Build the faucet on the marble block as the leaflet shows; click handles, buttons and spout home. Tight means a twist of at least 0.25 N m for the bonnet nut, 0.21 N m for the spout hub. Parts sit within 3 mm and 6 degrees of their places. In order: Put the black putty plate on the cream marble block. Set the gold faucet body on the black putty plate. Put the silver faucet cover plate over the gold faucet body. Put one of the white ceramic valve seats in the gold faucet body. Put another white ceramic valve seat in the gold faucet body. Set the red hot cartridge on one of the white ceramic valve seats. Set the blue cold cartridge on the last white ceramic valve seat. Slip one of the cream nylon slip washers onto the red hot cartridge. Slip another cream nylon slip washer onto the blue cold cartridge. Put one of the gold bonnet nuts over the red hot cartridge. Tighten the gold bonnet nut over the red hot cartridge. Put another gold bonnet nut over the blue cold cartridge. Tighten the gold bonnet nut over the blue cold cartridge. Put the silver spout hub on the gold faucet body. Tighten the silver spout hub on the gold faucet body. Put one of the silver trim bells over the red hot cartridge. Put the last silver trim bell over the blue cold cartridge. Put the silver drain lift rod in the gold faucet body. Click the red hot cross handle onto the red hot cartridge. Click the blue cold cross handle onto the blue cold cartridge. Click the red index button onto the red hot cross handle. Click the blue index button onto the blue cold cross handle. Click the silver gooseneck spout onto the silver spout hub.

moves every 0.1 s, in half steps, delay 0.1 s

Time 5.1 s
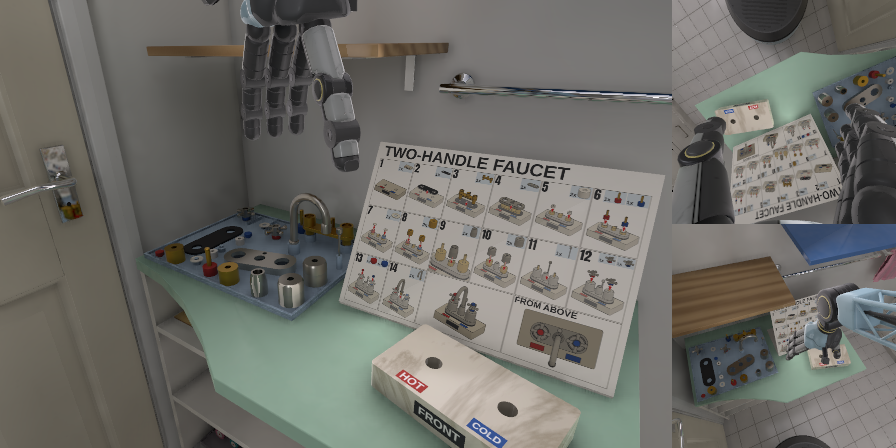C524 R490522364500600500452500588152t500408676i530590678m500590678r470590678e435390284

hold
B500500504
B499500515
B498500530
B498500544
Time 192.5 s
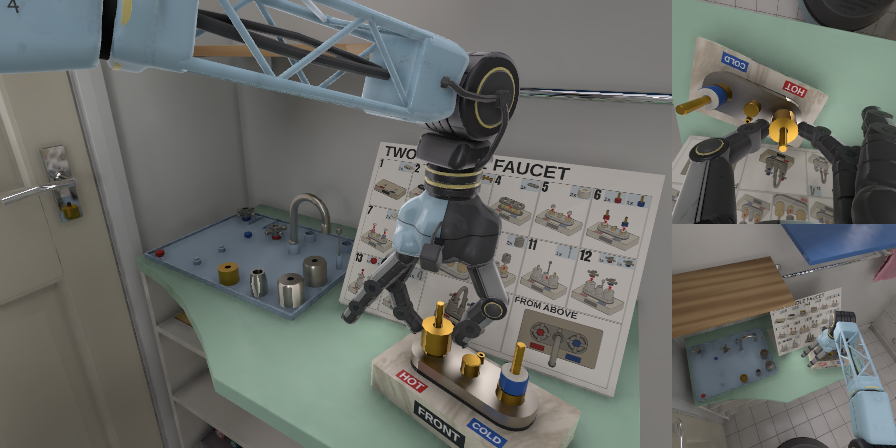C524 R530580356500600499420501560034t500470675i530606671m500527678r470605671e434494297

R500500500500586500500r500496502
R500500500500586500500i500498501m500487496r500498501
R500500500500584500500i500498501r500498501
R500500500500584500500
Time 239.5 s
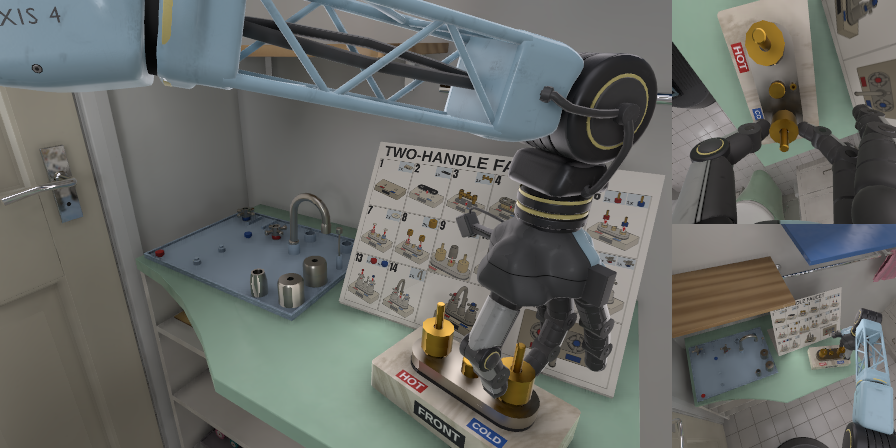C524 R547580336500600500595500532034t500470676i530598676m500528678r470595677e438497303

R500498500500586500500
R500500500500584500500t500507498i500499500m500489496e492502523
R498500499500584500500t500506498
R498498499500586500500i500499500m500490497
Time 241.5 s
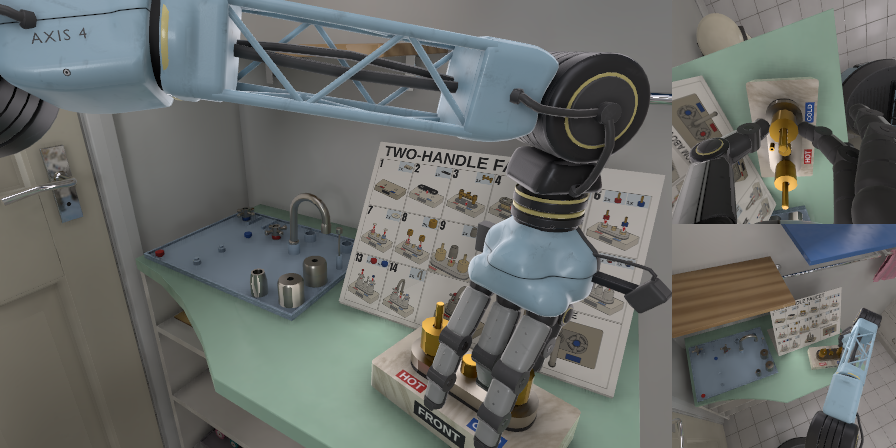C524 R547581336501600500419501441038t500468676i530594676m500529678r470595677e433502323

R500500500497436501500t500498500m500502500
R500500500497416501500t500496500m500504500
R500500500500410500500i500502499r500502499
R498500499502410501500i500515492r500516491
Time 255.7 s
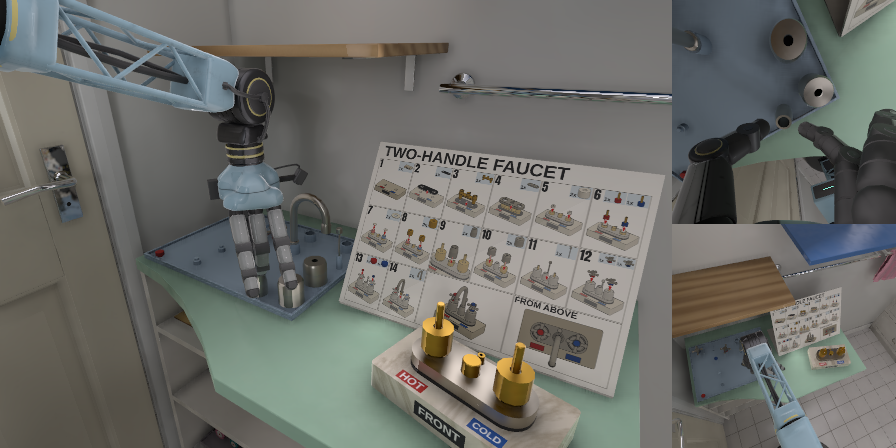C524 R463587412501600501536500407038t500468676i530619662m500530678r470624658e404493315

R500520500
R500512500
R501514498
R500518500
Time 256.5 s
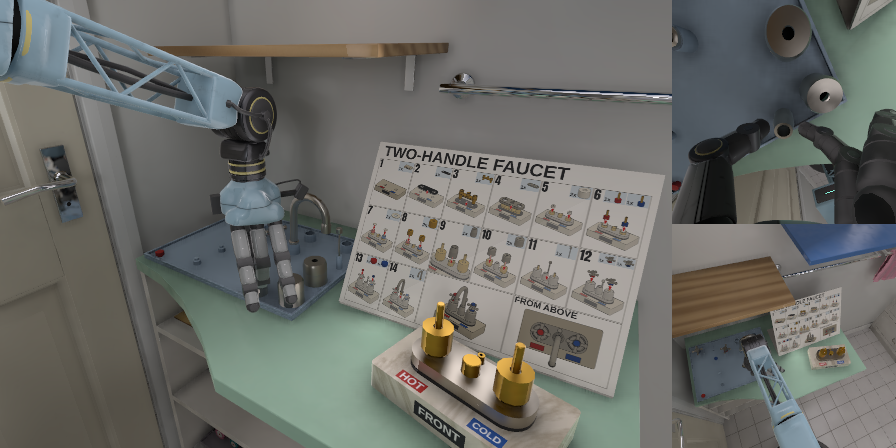C524 R463593412500600499536499407038t500468676i530619662m500530678r470624658e405493317

R501500498
Rt500501500m500499500
Rt500504500m500496500
hold
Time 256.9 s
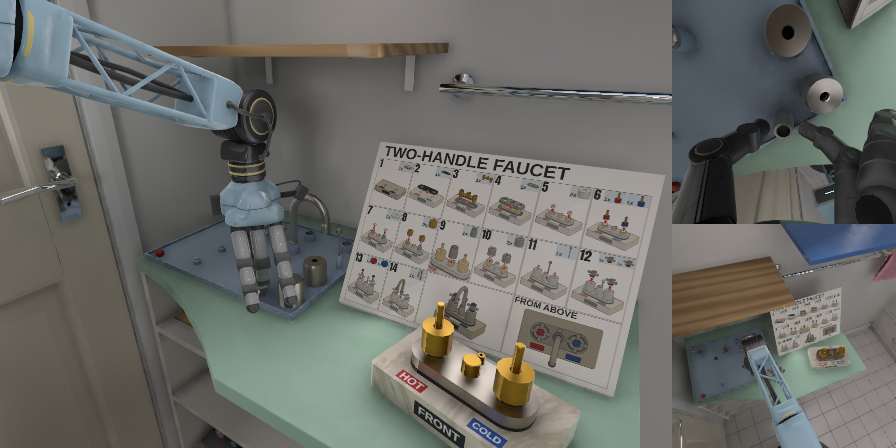C524 R463593412500600499535499407037t500469675i530619662m500530678r470624658e406493317

Rt500504500m500496500
Rt500504500m500496500
Rt500504500m500496500
Rt500504500m500496500
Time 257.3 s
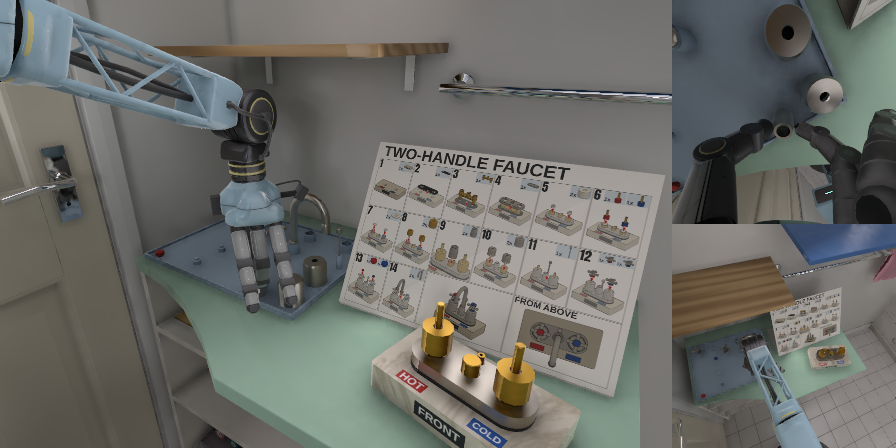C524 R463593412500600499535499407026t500474675i530619662m500524678r470624658e406493317

Rt500499500m500496500
Rt500499500m500499500
Rt500505499i500504496m500493498r500499500
Ri500502498m500494498r500497502
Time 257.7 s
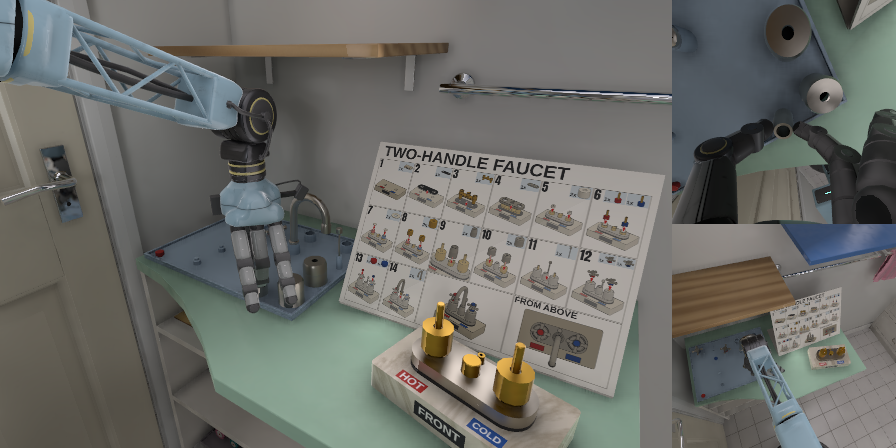C524 R463593412500600499535499406025t500474676i530619662m500522678r470623658e406493317

Ri500501499m500494498r500497503
Rt500505499m500494498r500499500
Ri500502498r500501499
Ri500502498
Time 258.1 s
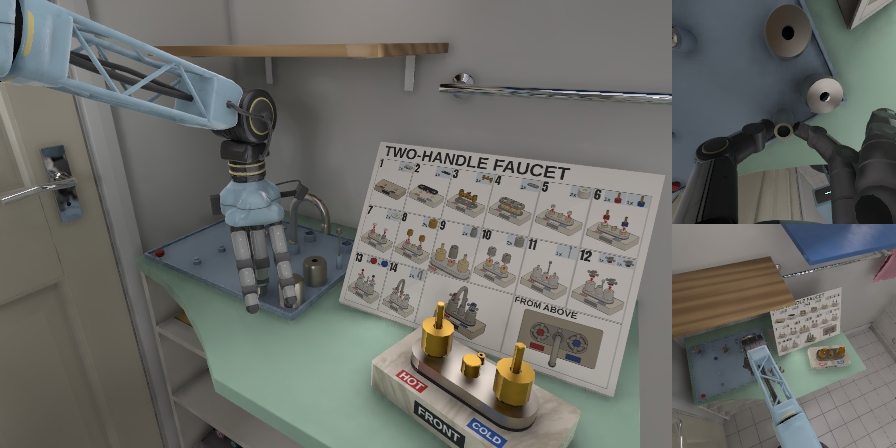C524 R463593412500600499535499407023t500476676i530616665m500521678r470615665e406493317

R500496500
R501482496500498500500
R503466491500494500500t500505499m500493498
R511454472500486500500t500506498i500504497m500491497r500503498
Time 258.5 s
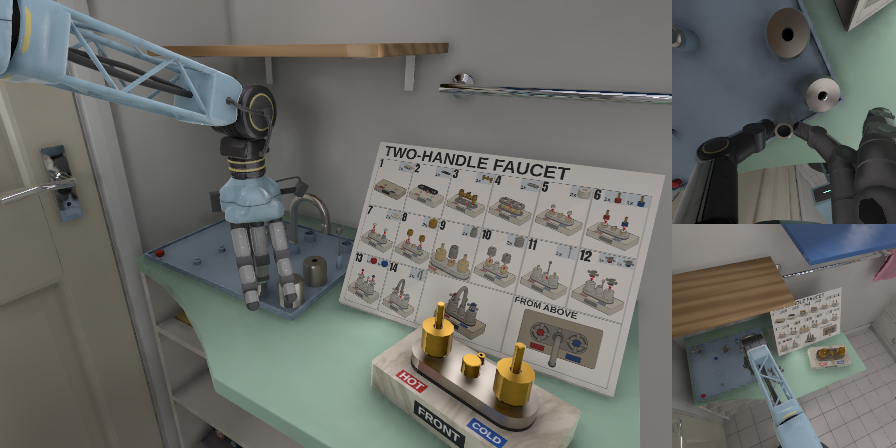C524 R463589411500600499537499407022t500476676i530613667m500521678r470615665e405493315

R520452454500478500500t500507498m500490497r500502499
R531454439499470502500i500502498m500489496r500501499
R537458434499464502500t500508497m500488496r500499501
R546464433499462502500t500509497i500499500m500487496r500499501
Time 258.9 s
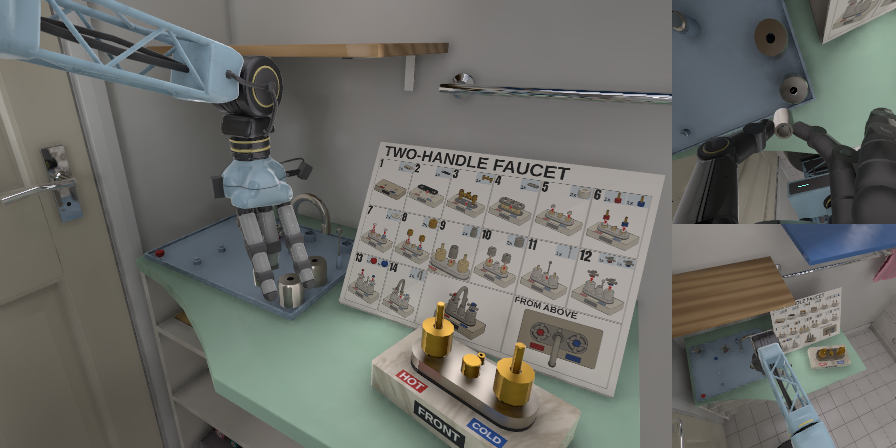C524 R468581401500600500553500415021t500476676i530613666m500521678r470615666e406490308

R550466432498462499500t500510497i500501499m500486495r500499500
R555472436498464499500m500485495r500498501
R557474437498464499500t500511496i500503498m500483494r500498501
R561478438498462499500
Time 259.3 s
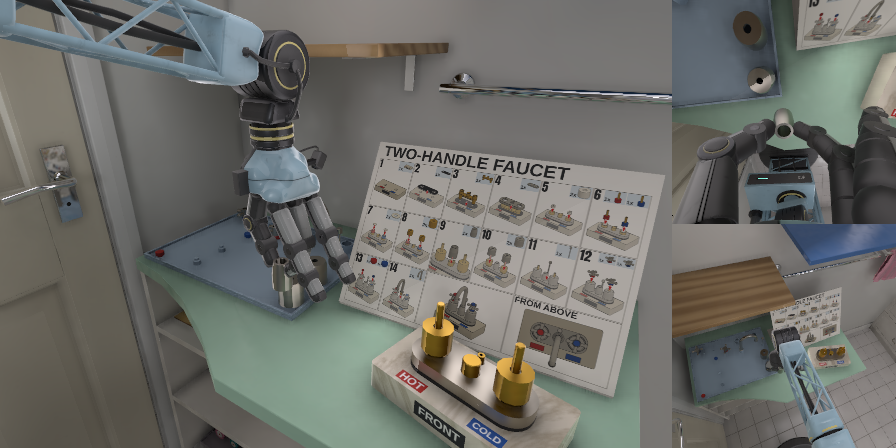C524 R479574386500600500575500434021t500477676i530608670m500521678r470609670e406488299

R563478439500462500500t500513496i500502499m500481493r500502498
R565480439500464500500
R566482440498464499500t500513495i500499501m500480492r500503498
R566484440498462499500
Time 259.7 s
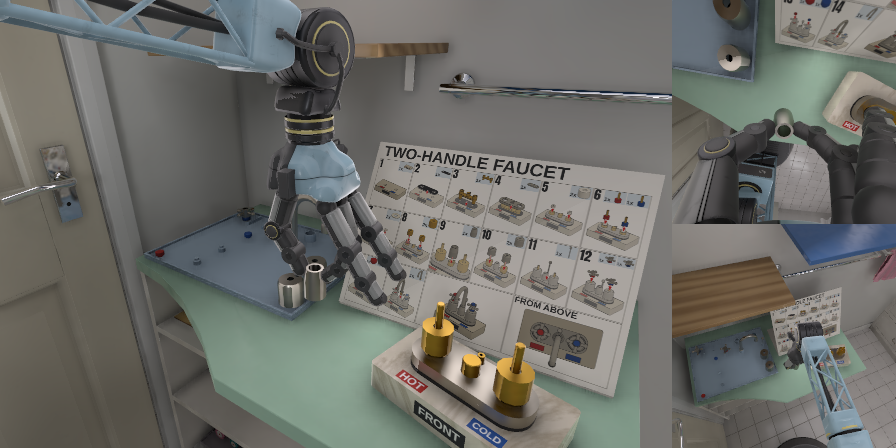C524 R493569373500600500591500458020t500477676i530610669m500521678r470604673e409488296

R566484440498462499500
R568484442498464499500
R568486447500464500500
R570490449500462500500
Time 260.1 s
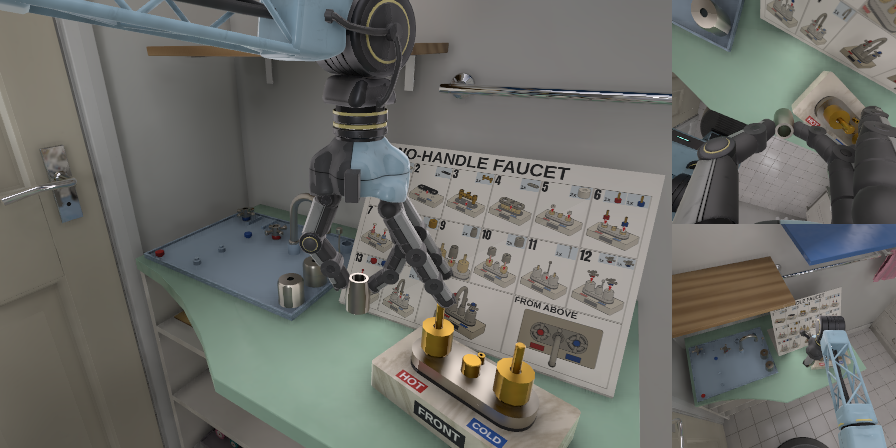C524 R509566359500600499599500489020t500477676i530607671m500521678r470605672e414488295

R569492451498462499500
R570498456498462499500
R568502460500464500500
R567508470500464500500
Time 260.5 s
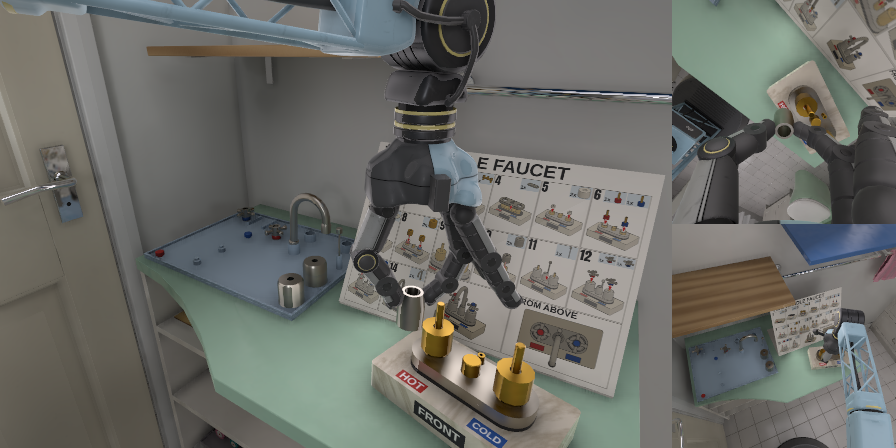C524 R524565349500600499598500518020t500477676i530607671m500521678r470605672e422491298

R562514479501466498500
R553522486501470498500
R543524491501476498500
R530526497501482498500
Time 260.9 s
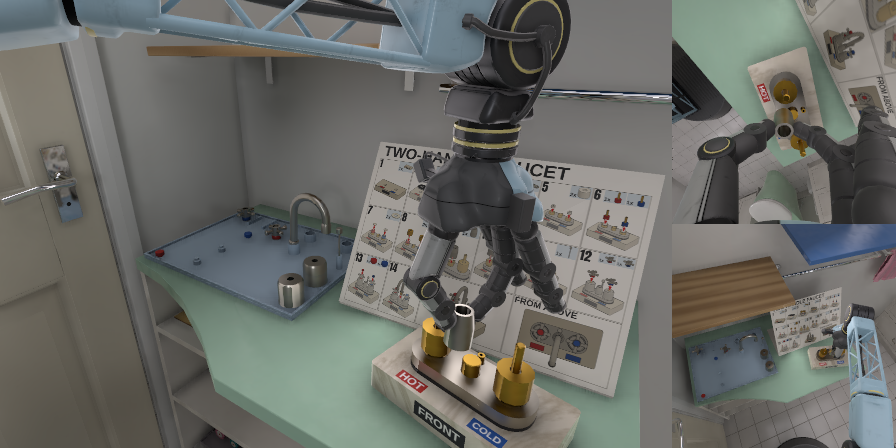C524 R535568346500600500592500538020t500477676i530607671m500521678r470605672e428493301

R520524498500488500500
R509514499
hold
R500498500501500498500
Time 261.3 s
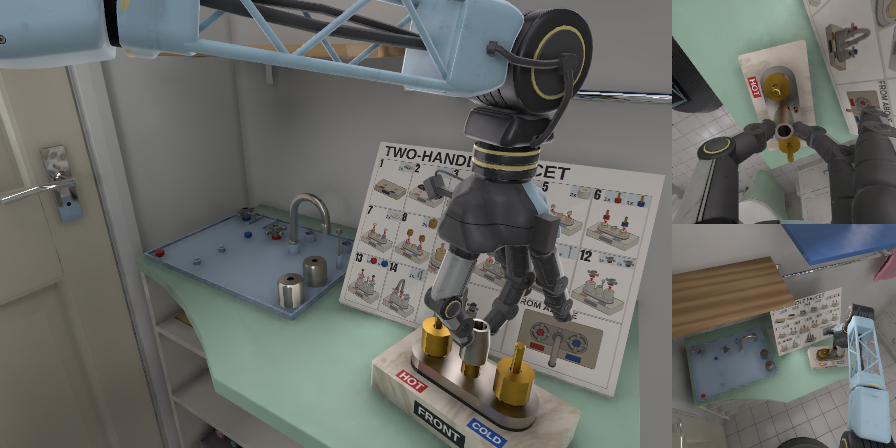C524 R539572346500600500589500545020t500477676i530607671m500521678r470605672e433495303

hold
hold
hold
R498500499501500498500
R497502501504500495500
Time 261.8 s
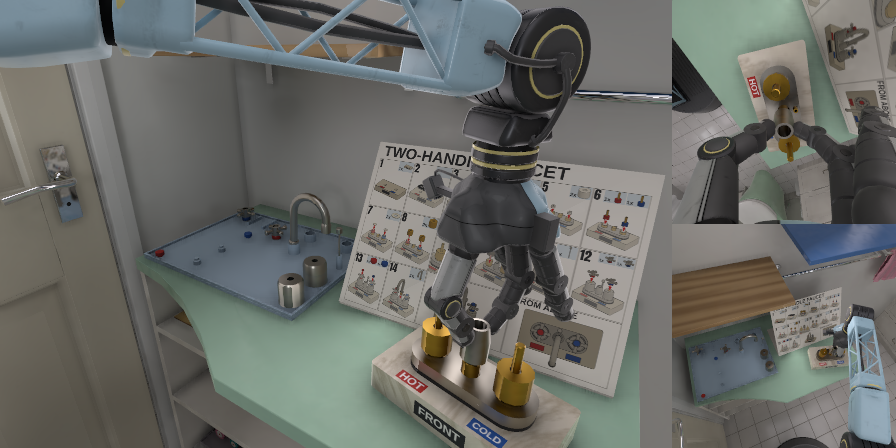C524 R539572346501600500589499545020t500477676i530607671m500521678r470606672e432495302

R497506501
R498508499
R500510500
R498510499
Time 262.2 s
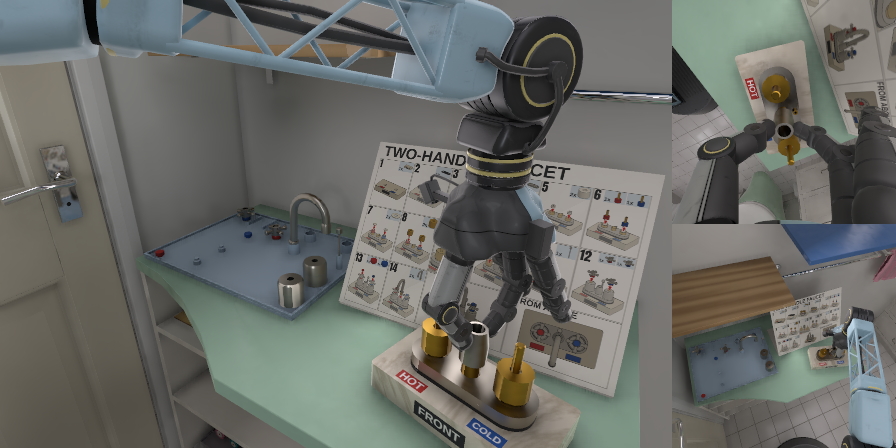C524 R539574346503600502589497545020t500477676i530607671m500521678r470606672e431494301

R500512500
R500510500
R500510500
R500510500
